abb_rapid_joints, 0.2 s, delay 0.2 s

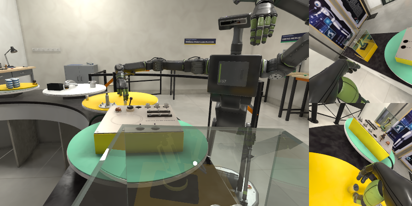R joints 87 98 -95 51 132 -87 -96, 264 -677 150, -1 0 -100, 68 73 0, 33, tips 15 23 124, 24 71 125, 6 70 125, -10 40 66, -21 39 60. L joints 131 28 -85 86 93 -97 58, 477 95 503, 0 0 -100, -100 0 0, 96, tips 15 12 123, 21 -106 124, 4 -106 125, -13 -107 122, -28 -104 102. Torso joints 379. Base. Camera 1272 104 464, -85 -46 -27, -47 88 0
T_ROB_R: MoveAbsJ [86.6,97.6,-94.9,51.4,132.4,-87.2,-96.4], vmax, fine, tool0;
T_ROB_R: g_MoveTo 32.6;
T_ROB_R: Set_thumb [15.1,22.9,124.0];
T_ROB_R: Set_index [23.9,70.7,125.2];
T_ROB_R: Set_middle [6.3,70.4,125.1];
T_ROB_R: Set_ring [-9.6,39.9,65.9];
T_ROB_R: Set_little [-21.4,39.3,59.6];
T_ROB_L: MoveAbsJ [130.6,27.9,-84.8,86.0,92.8,-97.1,58.5], vmax, fine, tool0;
T_ROB_L: g_MoveTo 96.0;
T_ROB_L: Set_thumb [15.1,12.0,123.1];
T_ROB_L: Set_index [21.1,-105.6,124.2];
T_ROB_L: Set_middle [4.0,-106.2,125.3];
T_ROB_L: Set_ring [-12.5,-106.9,121.5];
T_ROB_L: Set_little [-28.1,-104.4,102.2];
Set_torso [379.3];
Set_base [0.0,0.0,0.0];

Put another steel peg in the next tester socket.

T_ROB_R: MoveAbsJ [84.9,96.9,-98.8,50.9,136.2,-84.1,-99.2], vmax, fine, tool0;
T_ROB_R: Set_thumb [15.1,23.0,124.0];
T_ROB_R: Set_middle [6.2,70.9,125.2];
T_ROB_R: Set_ring [-9.7,40.2,65.5];
T_ROB_R: Set_little [-21.3,39.3,58.9];
Set_base [-0.1,-0.1,0.0];
